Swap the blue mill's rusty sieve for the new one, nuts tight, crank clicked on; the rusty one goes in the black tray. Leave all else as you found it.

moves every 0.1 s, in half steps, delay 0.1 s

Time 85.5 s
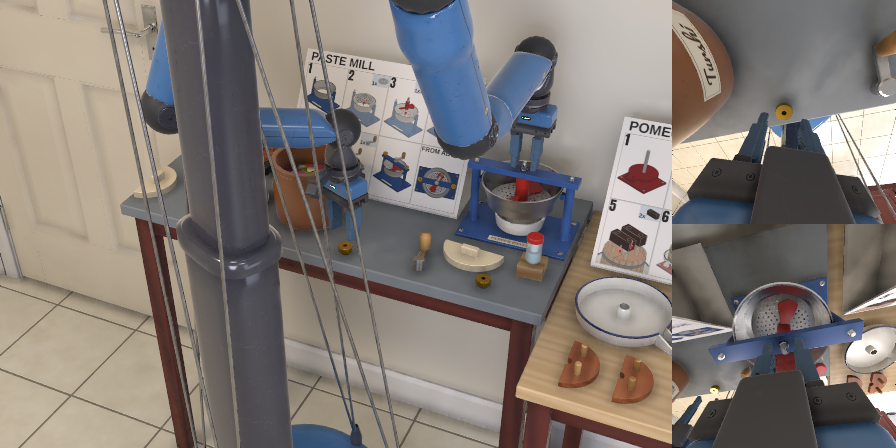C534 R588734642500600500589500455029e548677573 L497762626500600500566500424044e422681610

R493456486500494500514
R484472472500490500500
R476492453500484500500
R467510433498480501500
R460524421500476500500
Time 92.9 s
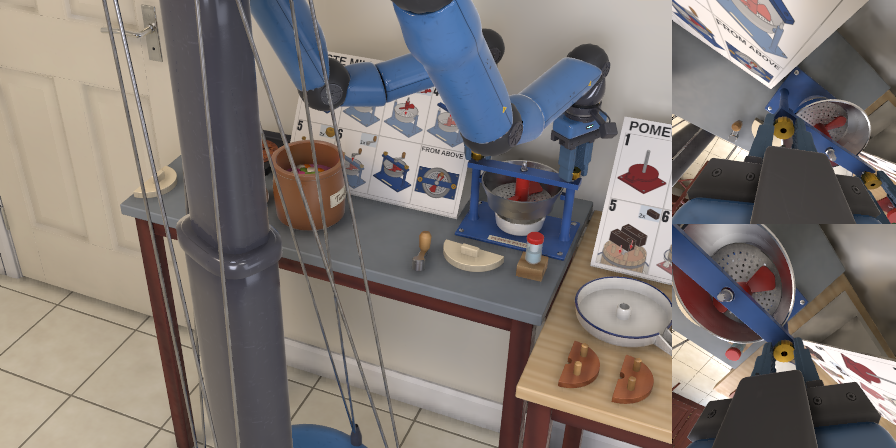C534 R610735632500600500590500544029e557674571 L566735653500600500600500492029e490681628

R500504500500602500500 L499504498500600500500
R500504500500600500500 L499504498500600500500
R500504500500600500500 L499504498500602500500
R500504500500602500500 L499504498500602500500
R500504500500602500500 L499504498501602502500
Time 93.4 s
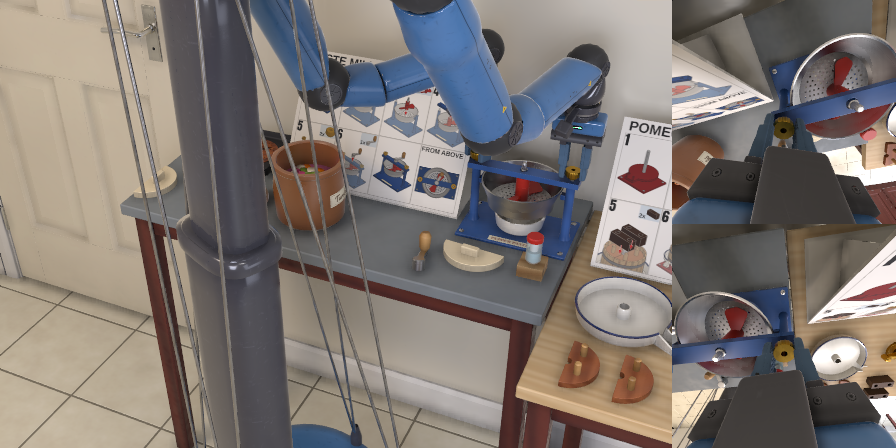C534 R610735632500600500592500462029e557674571 L566735653501600500560500420029e490681628

R500504500500600500500 L498504501501600502500
R500504500500600500500 L498504501501600502500
R500504500500602500500 L498504501501602502500
R500504500500602500500 L498504501501602502500
R500504500500602500500 L498504501500602500500
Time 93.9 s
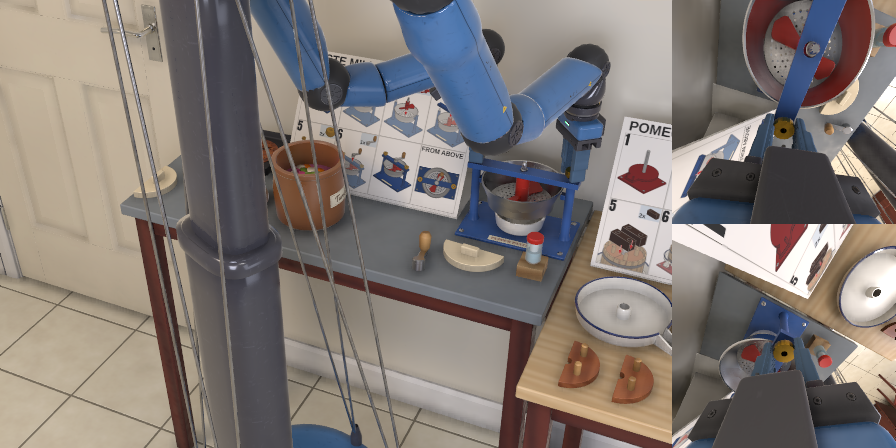C534 R610735632500600500522500403029e557674571 L566735653500600500469500405029e490681628

R500504500500602500500 L498504501500602500500
R500504500500600500500 L498504501501600502500
R499504498500600500500 L498504501501600502500
R499504498500602500500 L501504502500602500500
R499504498500602500500 L501504502500602500500
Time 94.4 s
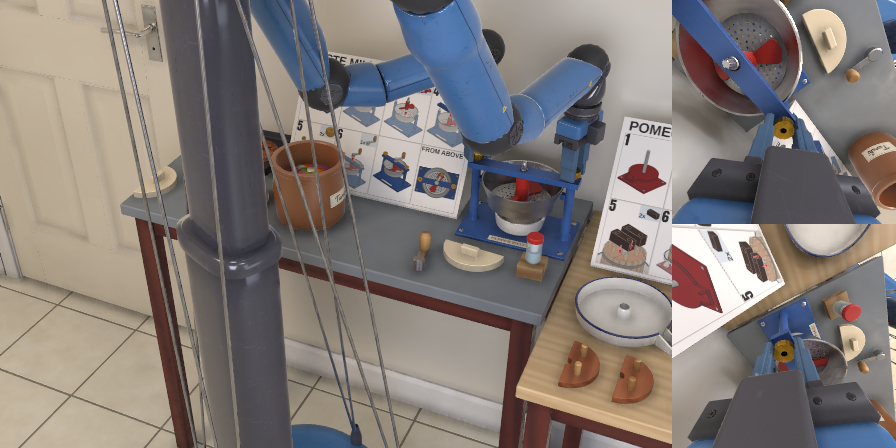C534 R610735632500600500427500432029e557674571 L566736652500600500402500480029e490681628

R499504498500600500500 L501504502500600500500
R499504498500600500500 L501504502500600500500
R499504498498602501500 L501504502500600500500
R499504498498596501500 L501504502500594500500
R499504498500558500500 L501504502500560500500
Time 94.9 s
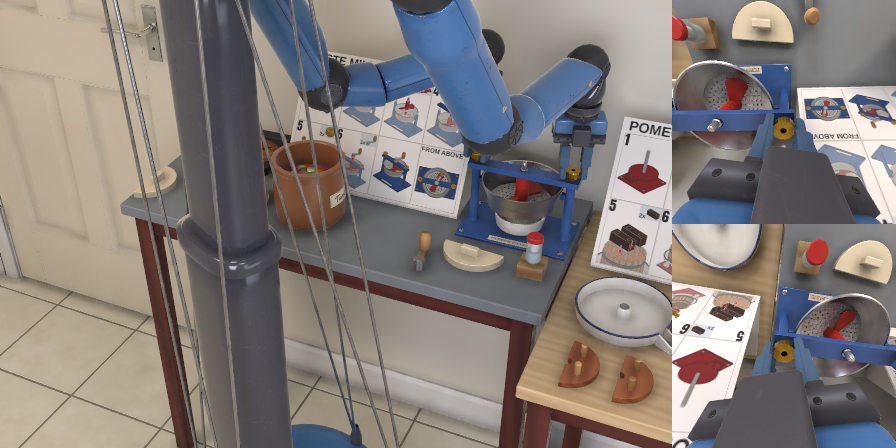C534 R610735632500600500402500521029e557674571 L566736652500600500427500568029e490681628

R499504498500520500500
hold
hold
R499504498498500501510 L501504502500500500510
R499504498498500501508 L501504502500500500508
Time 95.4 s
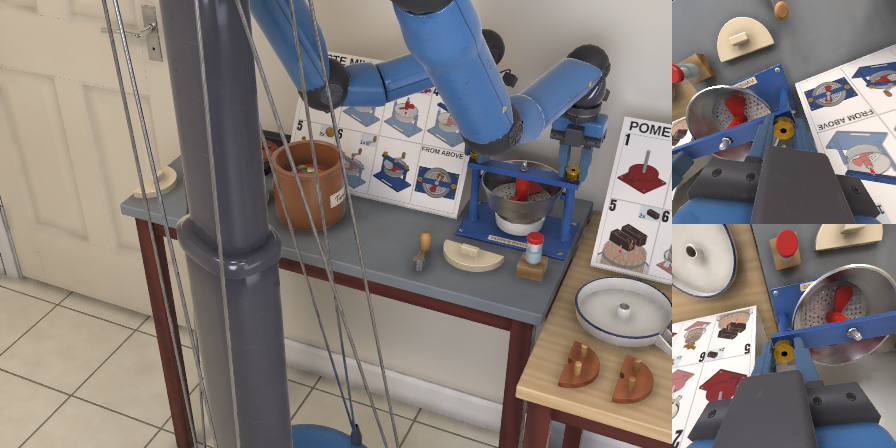C534 R610735632500600501411500545029e557674571 L566736653500600500447500585029e490681628

hold
hold
hold
hold
R498498501500492500500 L499500498500494500500
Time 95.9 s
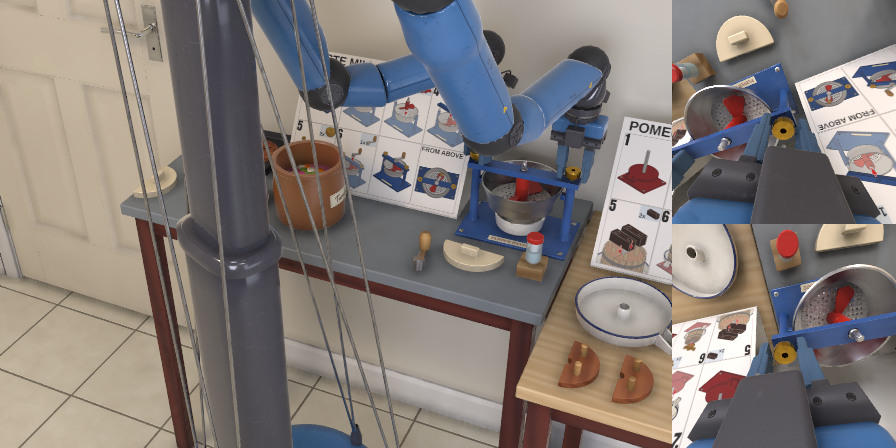C534 R610736632500600500411500546037e557674571 L566736653500600500447500585037e490681628

R498498501500454500500 L499498498502456499500
R499498498500414500500 L499498498502414499500
R499500498500396500500 L500500500500394500500
R500500500500392500500 L500500500500392500500
R501500502501390502500 L500498500500392500500
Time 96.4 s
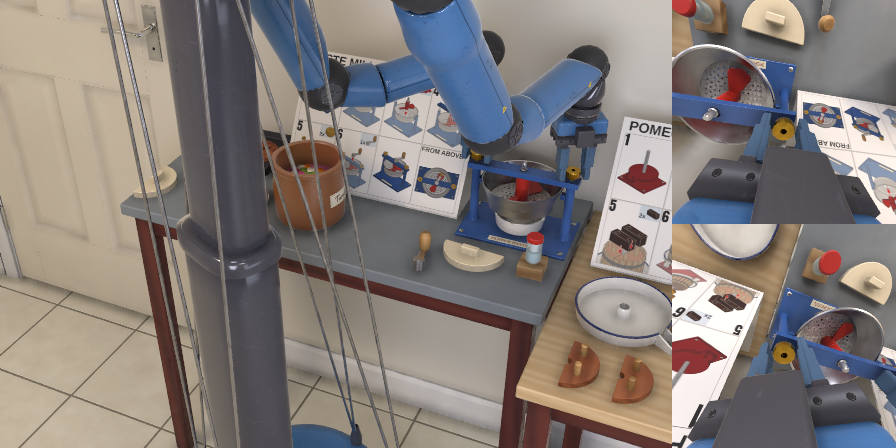C534 R609736631500600500402500482037e557674571 L566736653500600500407500536037e490681628

R500498500501390502500 L500498500500392500500
R499498498500392500500 L500500500500390500500
R499500498500392500500 L500500500500390500500
R500500500500392500500 L500498500500392500500
R500498500500392500500 L500498500500392500500
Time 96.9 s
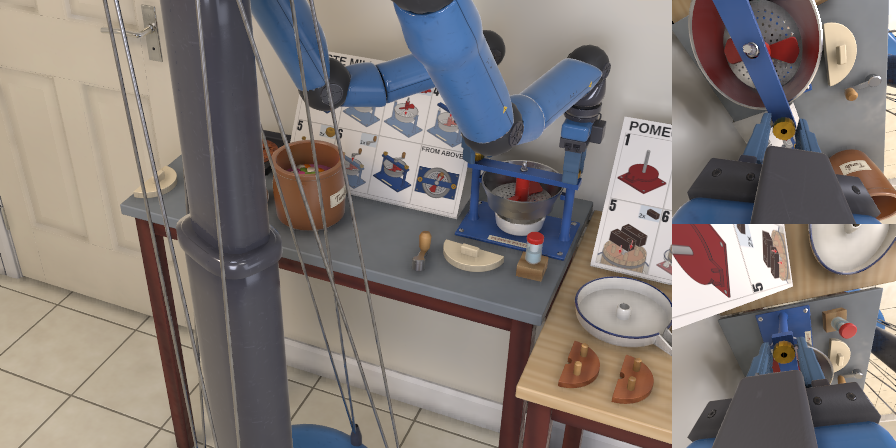C534 R610736632500600500456500410037e557674571 L566736653500600500416500446037e490681628

R498498501500392500500 L500500500500392500500
R498500501500392500500 L498500501500392500500
R500500500500392500500 L497500499500392500500
R500498500500392500500 L499498498500392500500
R499498498500392500500 L500498500500392500500
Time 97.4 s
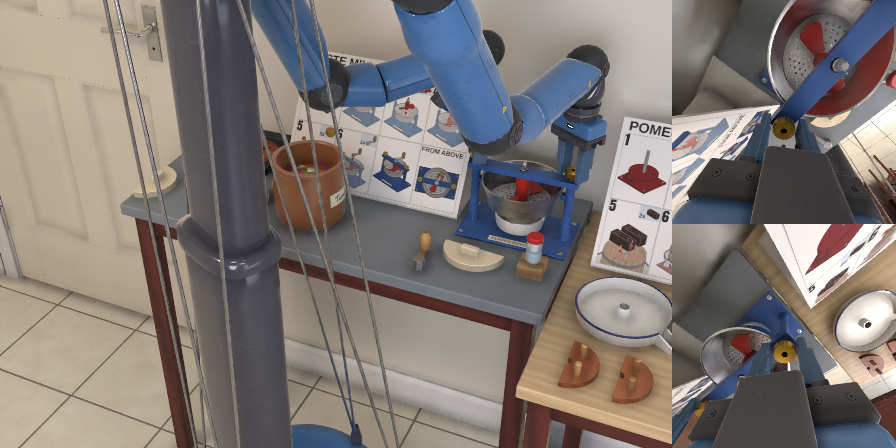C534 R610736632500600500563500422037e557674571 L566736653500600500514500401037e490681628

R499500498500392500500 L500498500500392500500
R500500500500392500500 L500500500500392500500
R500498500498392501500 L500500500500392500500
R500498500498392501500 L500500500500392500500
R500498500500392500500 L500498500500392500500
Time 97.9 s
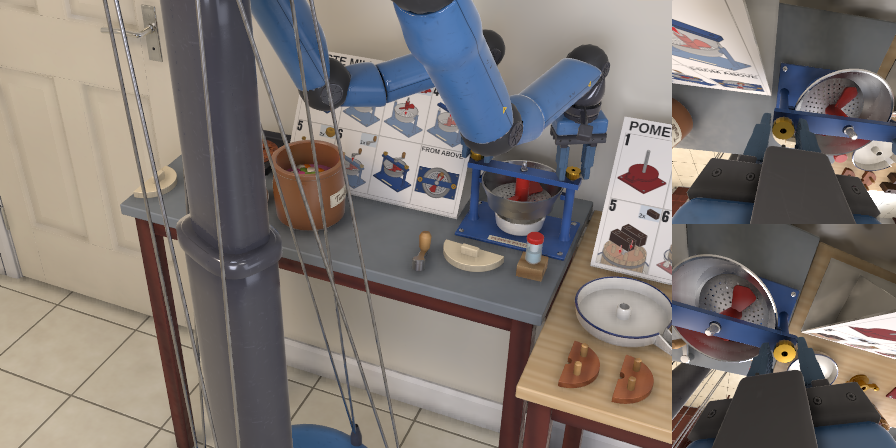C534 R610735632500600500599500514037e557674571 L566736653500600500592500461037e490681628

R500500500500392500500 L500498500500392500500
R500500500500392500500 L499498498500392500500
R500498500501390502500 L499500498500390500500
R500498500501392502500 L500500500500392500500
R500500500500392500500 L500500500502392499500
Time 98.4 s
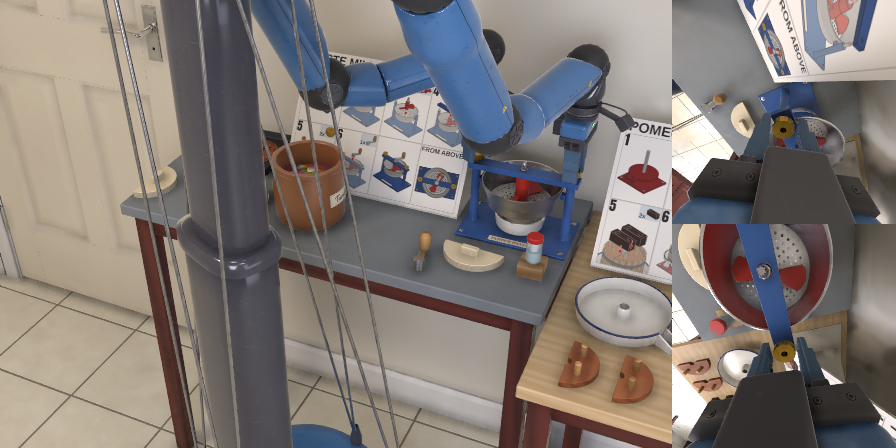C534 R610735632500600500538500593037e557674571 L566736653500600500580500560037e490681628

R500500500500392500500 L500498500502392499500
R497498499500392500500 L498498501500392500500
R499498498502400499500 L498498501500400500500
R500500500500436500500 L500500500500438500500
R500500500500478500500 L499500498500478500500
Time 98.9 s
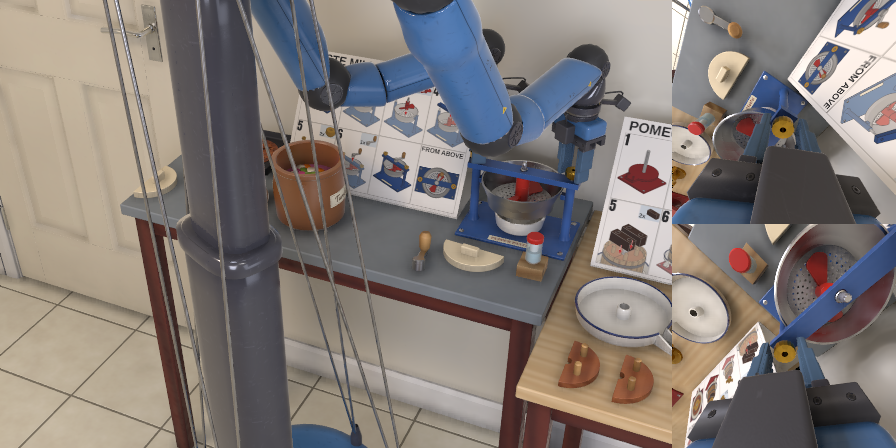C534 R610735631500600500446500584037e557674571 L566735653500600500497500600037e490681628

hold
R500500500500500500463 L500500500500500500463
hold
hold
hold
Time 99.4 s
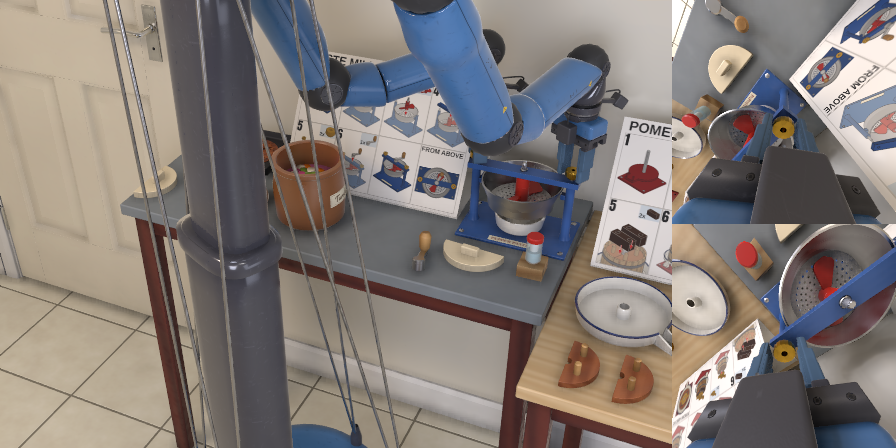C534 R610735632500600500442500581037e557674571 L566736653500600500493500600033e490681628

hold
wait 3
R499500498500546500500 L500498500500546500500
R499500498500592500500 L500498500500592500500
R499500498500608500500 L500498500500608500500
R500500500500608500500 L500498500500608500500
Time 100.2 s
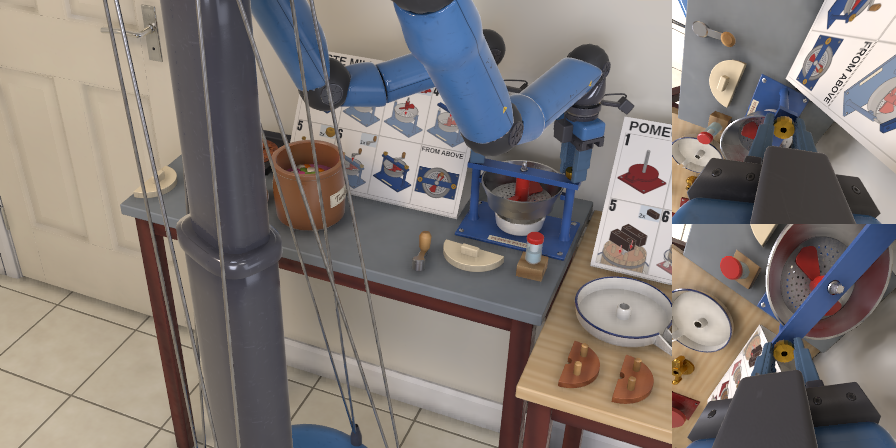C534 R610735632500600500473500596029e557674571 L566736653500600500527500596029e490681628

R500500500500608500500 L500500500500608500500
R500500500500608500500 L500500500500608500500
R500500500500610500500 L500500500500608500500
R500500500499610498500 L500500500500608500500
R500500500499608498500 L500500500500610500500
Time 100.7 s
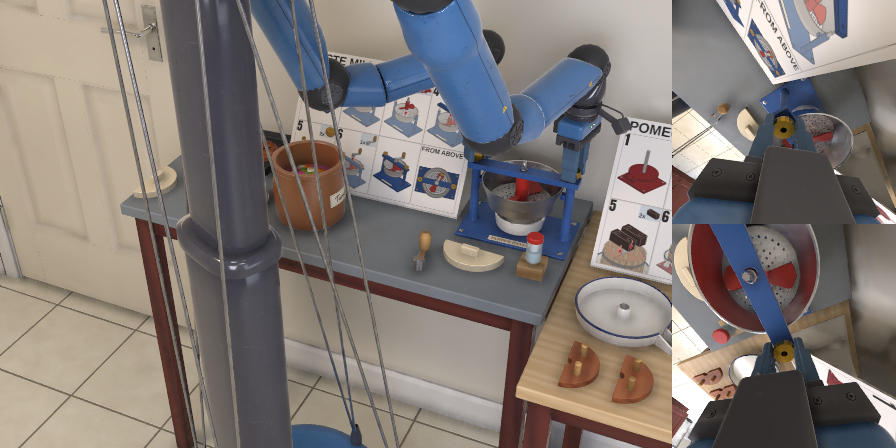C534 R610735632500600500569500572029e557674571 L566736653500600500596500527029e490681628

R500500500500608500500 L500500500500610500500
R500500500500608500500 L500500500500608500500
R500500500500608500500 L500500500500608500500
R500500500500608500500 L500500500500608500500
R500500500500608500500 L500500500500608500500
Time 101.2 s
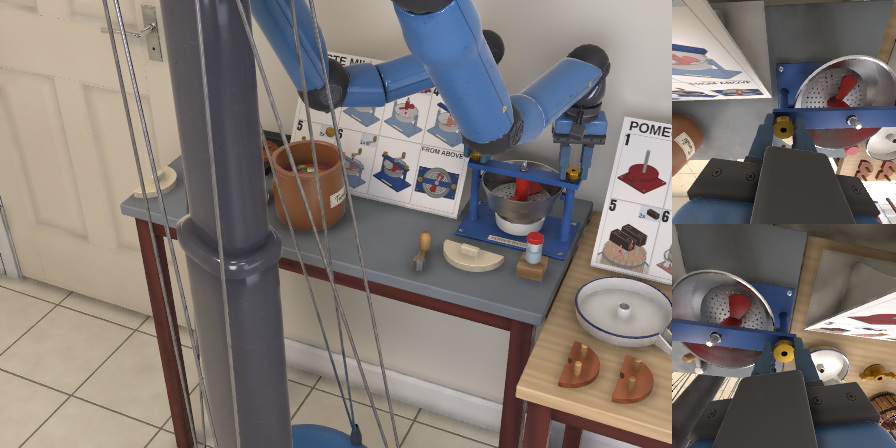C534 R610735632500600500597500478029e557674571 L566736653500600500572500430029e490681628

R500500500500608500500 L500500500500608500500
R500500500500610500500 L500500500500608500500
R500500500500610500500 L500500500500608500500
R500500500500608500500 L500500500500610500500
R500500500500608500500 L500500500500608500500
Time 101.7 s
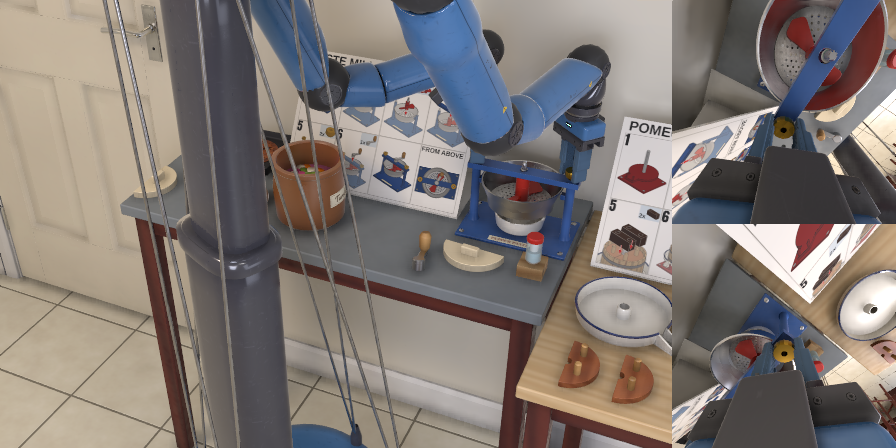C534 R610735632500600500530500405029e557674571 L566736653500600500477500403029e490681628

R500500500498608501500 L500500500500608500500
R500500500498608501500 L500500500500610500500
R500500500500608500500 L500500500500610500500
R500500500500608500500 L500500500500608500500
R499500498498610501500 L500500500500608500500
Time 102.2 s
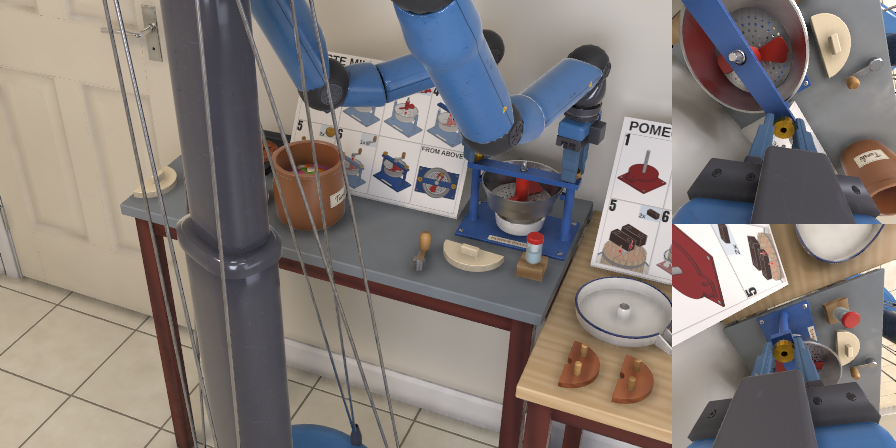C534 R610736632500600500442500419029e557674571 L566736653500600500408500461029e490681628

R499500498498610501500 L500500500500608500500
R499500498498608501500 L500500500500608500500
R499500498498608501500 L500500500500608500500
R499500498498602501510 L500500500500602500510
R499500498500562500508 L500500500500562500508
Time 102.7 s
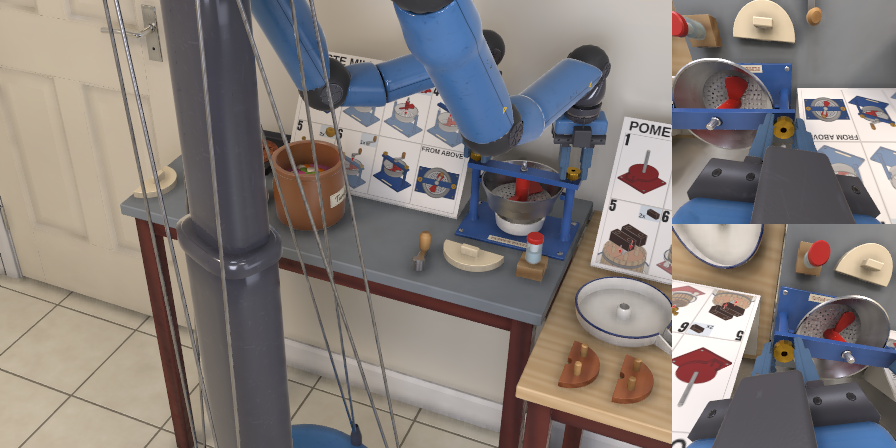C534 R610736632500600501400500509029e557674571 L566736653500600500419500559029e490681628

R499500498500522500500 L500500500500522500500
hold
R501498502498492501500 L500498500500492500500
R501498502500452500500 L500498500500454500500
R498498501500412500500 L500500500500412500500
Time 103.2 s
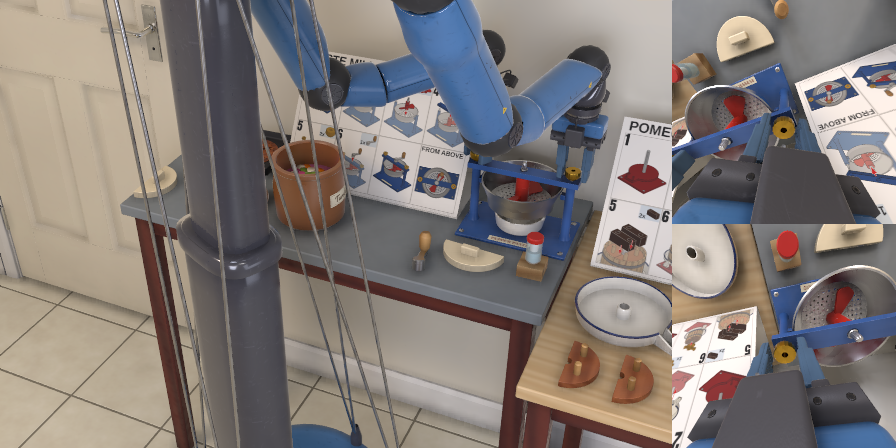C534 R610736631500600500411500545037e557674571 L566736653500600500447500585037e490681628

R497500499500396500500 L500500500500394500500
R500500500500392500500 L497498499502392499500
R500500500500392500500 L499498498502392499500
R500498500500392500500 L500500500500392500500
R500498500500392500500 L500500500500392500500
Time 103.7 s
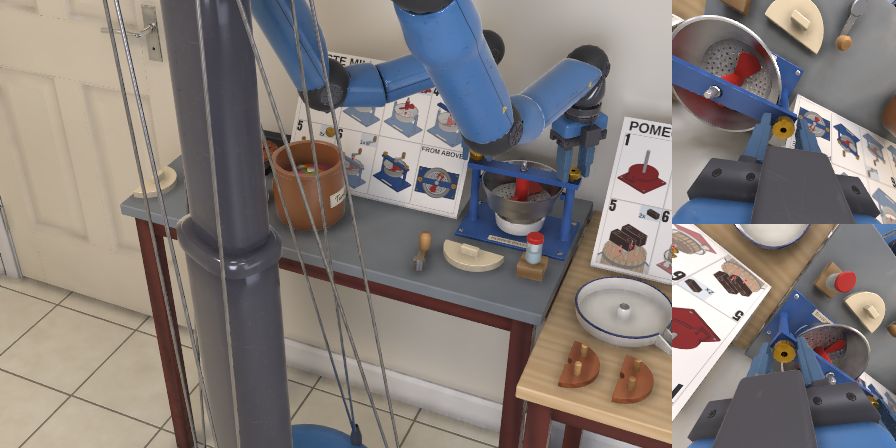C534 R610736632500600500407500462037e557674571 L566736653500600500401500515037e490681628

R500500500500390500500 L500500500500392500500
R499500498501392502500 L500500500500392500500
R499500498499392503500 L500500500500390500500
R500500500500392500500 L500498500500392500500
R500500500500392500500 L500498500500392500500
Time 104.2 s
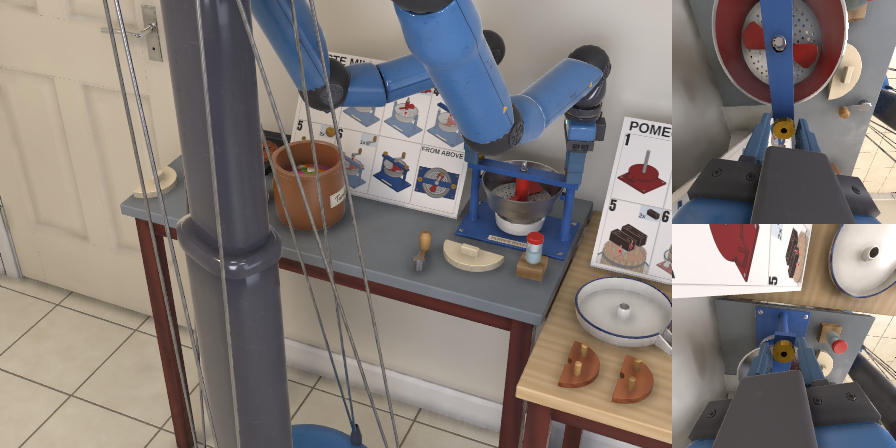C534 R610736632499600500495500400037e557674571 L566736653500600500445500417037e490681628

R499500498500392500500 L498500501500392500500
R500498500500392500500 L497500499500392500500
R498498501500390500500 L499500498500392500500
R498498501500392500500 L500500500500392500500
R500500500500392500500 L500498500499392498500
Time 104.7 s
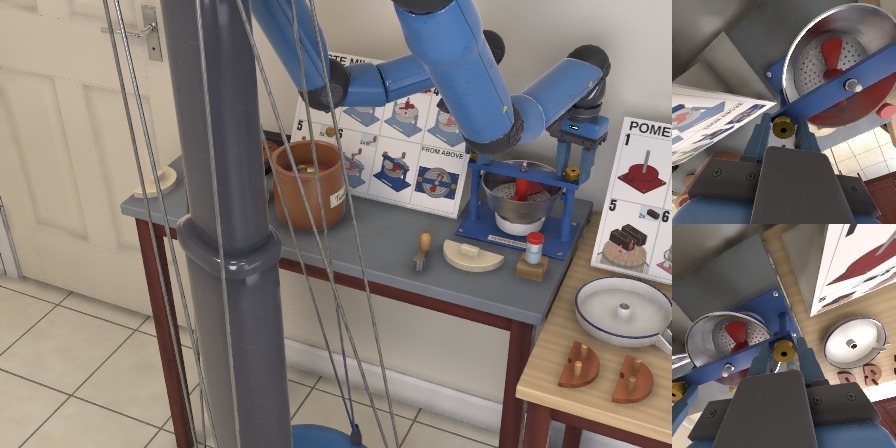C534 R610736632500600500578500437037e557674571 L566736653500600500534500406037e490681628

R500500500500392500500 L500498500499392498500
R500500500500392500500 L500500500500392500500
R499500498500392500500 L500500500500390500500
R500500500500392500500 L500500500500392500500
R500498500500392500500 L499500498500392500500
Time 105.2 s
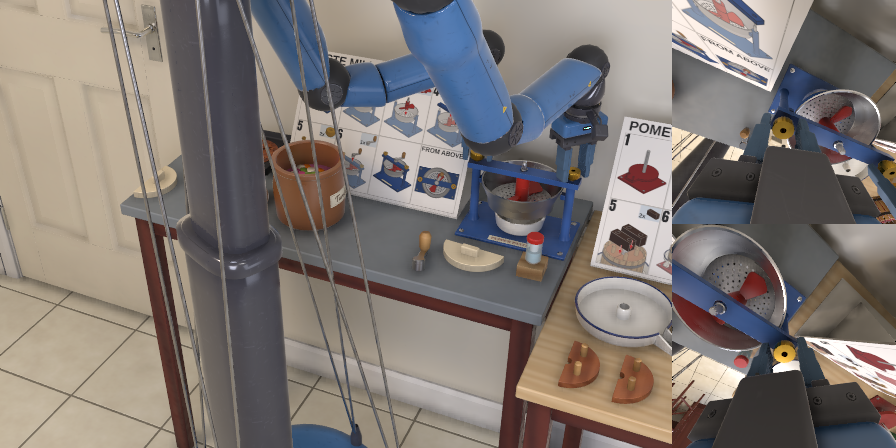C534 R610736632500600500594500535037e557674571 L566736653500600500598500481037e490681628

R500498500500392500500 L500498500500392500500
R500500500500392500500 L500498500500392500500
R500500500500390500500 L500500500500392500500
R500498500500390500500 L500500500500392500500
R499498498500392500500 L500500500500390500500
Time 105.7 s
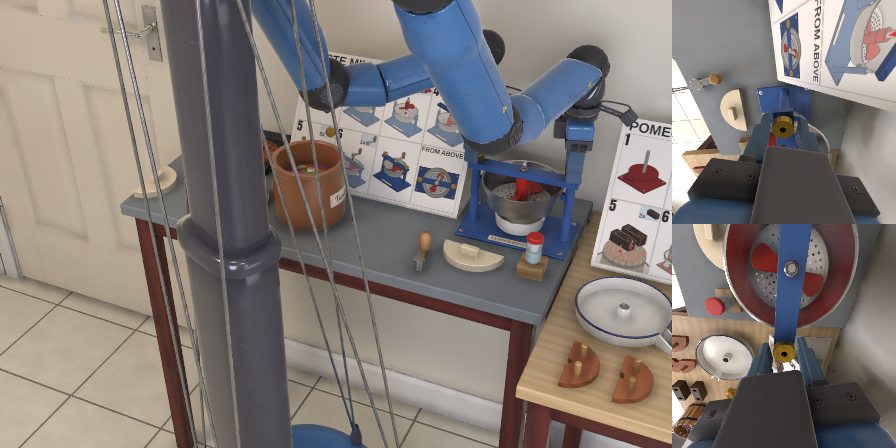C534 R610736632500600500508500600037e557674571 L566736653500600500558500581037e490681628

R499500498500400500500 L497500499500398500500
R500500500500438500500 L497498499500438500500
R500500500500478500500 L500498500
L500500500500496500500
R500500500500500500463 L500500500500500500463
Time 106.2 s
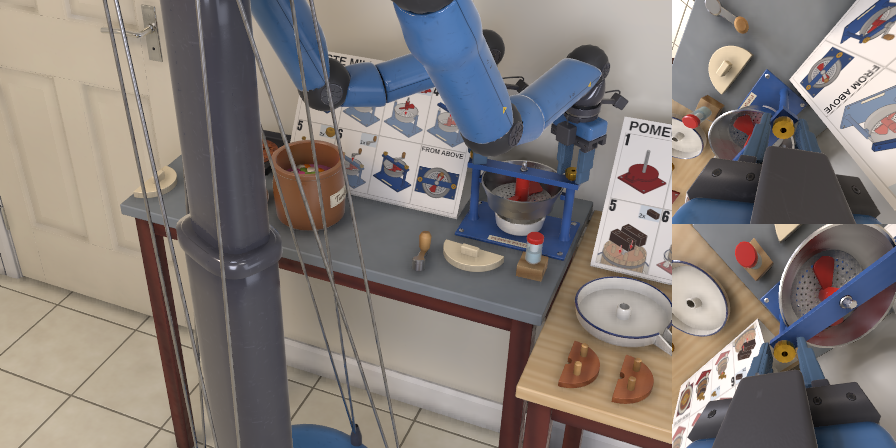C534 R610736632500600500442500581037e557674571 L566736653500600500493500600037e490681628

hold
hold
hold
hold
hold
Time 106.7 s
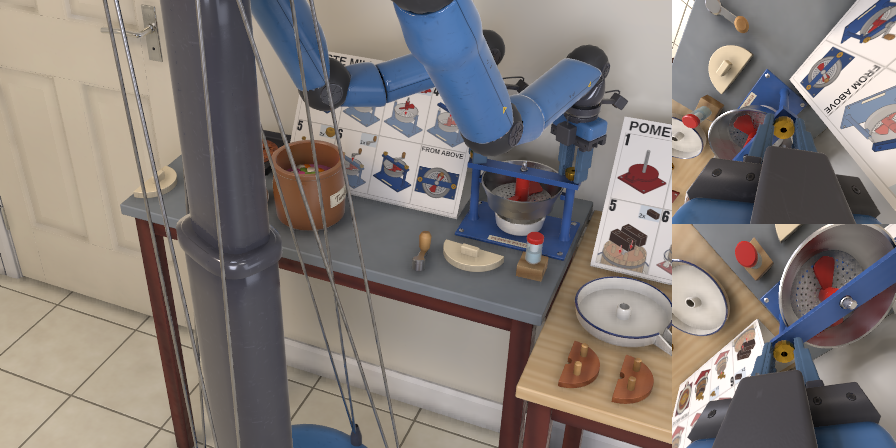C534 R610736632500600500442500581029e557674571 L566736653500600500493500600029e490681628

R500498500500548500500 L500500500502546499500
R500498500500594500500 L500500500502592499500
R500498500500606500500 L500500500500606500500
R500498500500608500500 L500500500500608500500
R500498500500608500500 L500500500500610500500
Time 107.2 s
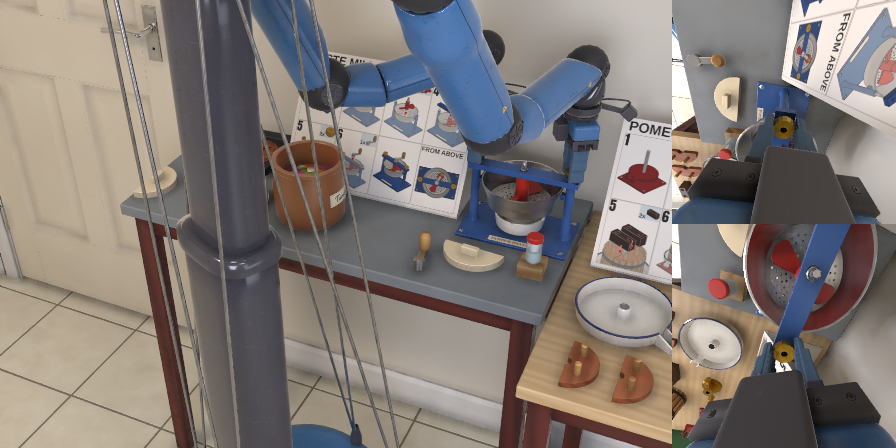C534 R610736632500600500493500600029e557674571 L566736653500600500546500589029e490681628

R500498500500608500500 L500500500500608500500
R500498500500608500500 L500500500500608500500
R500498500500610500500 L500500500500608500500
R500498500500610500500 L500500500500608500500
R500498500499608498500 L500500500500608500500
